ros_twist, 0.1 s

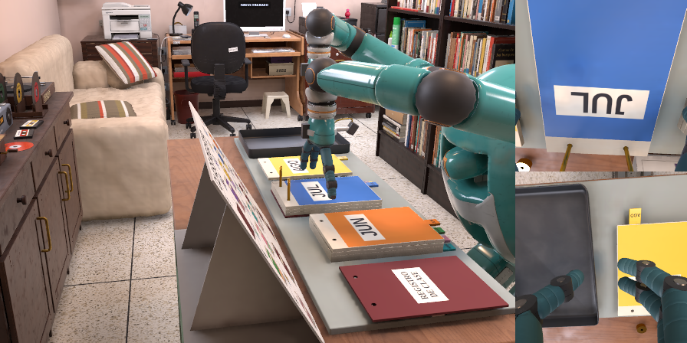R 392 -310 139, 0 0 -100, 10 99 0, 36, tips 0 -27 145, 12 26 147, -12 26 147. L 497 -28 58, 0 0 -100, 9 100 0, 126, tips 0 92 134, 12 -90 136, -12 -91 136. Base. Camera 932 1011 488, -26 -90 -34, -96 27 0

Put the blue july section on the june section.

right_twist: {linear: {x: 0.000, y: 0.000, z: 0.000}, angular: {x: 0.00, y: 0.00, z: 0.00}}
right_gripper: {position: 0.035}
right_thumb: {thumb_x: 0.000, thumb_y: 0.000, thumb_z: 0.000}
right_index: {index_x: 0.000, index_y: 0.000, index_z: 0.000}
right_middle: {middle_x: 0.000, middle_y: 0.000, middle_z: 0.000}
left_twist: {linear: {x: -0.003, y: 0.003, z: -0.026}, angular: {x: 0.00, y: 0.00, z: -0.04}}
left_gripper: {position: 0.126}
left_thumb: {thumb_x: 0.000, thumb_y: 0.000, thumb_z: 0.000}
left_index: {index_x: 0.000, index_y: 0.000, index_z: 0.000}
left_middle: {middle_x: 0.000, middle_y: 0.000, middle_z: 0.000}
cmd_vel: {linear: {x: 0.000, y: 0.000}, angular: {z: 0.00}}
